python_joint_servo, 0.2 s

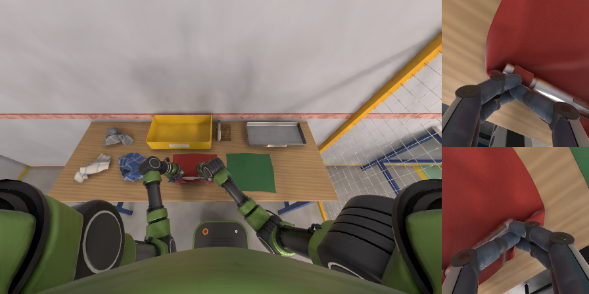R joints -41 0 98 11 -61 163, 409 85 46, -1 -2 -100, -56 -83 2, 0, tips 0 -3 141, 12 1 143, -12 5 144. L joints 18 -11 109 39 -93 100, 404 258 46, -1 1 -100, 41 -91 -2, 0, tips 0 2 140, 12 -1 143, -12 -6 144. Torso joints 740. Base. Head 0 58. Camera 101 1 882, 53 0 -85, 0 -100 0
right.servo_j([-0.714, 0.003, 1.718, 0.184, -1.065, 2.839])
right.gripper.move(0.000)
right.move_thumb(0.000, -0.003, 0.141)
right.move_index(0.012, 0.001, 0.143)
right.move_middle(-0.012, 0.005, 0.144)
left.servo_j([0.319, -0.186, 1.908, 0.680, -1.628, 1.743])
left.gripper.move(0.000)
left.move_thumb(0.000, 0.002, 0.140)
left.move_index(0.012, -0.001, 0.143)
left.move_middle(-0.012, -0.006, 0.144)
torso.move(0.740)
base.move(0.000, 0.000, 0.000)
head.move(-0.001, 1.014)

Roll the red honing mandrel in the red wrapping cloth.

right.servo_j([-0.702, 0.016, 1.701, 0.193, -1.064, 2.824])
right.move_thumb(0.000, 0.016, 0.129)
right.move_index(0.012, -0.013, 0.135)
right.move_middle(-0.012, -0.012, 0.135)
left.servo_j([0.313, -0.162, 1.887, 0.680, -1.626, 1.749])
left.move_thumb(0.000, -0.016, 0.129)
left.move_index(0.012, 0.012, 0.135)
left.move_middle(-0.012, 0.012, 0.136)
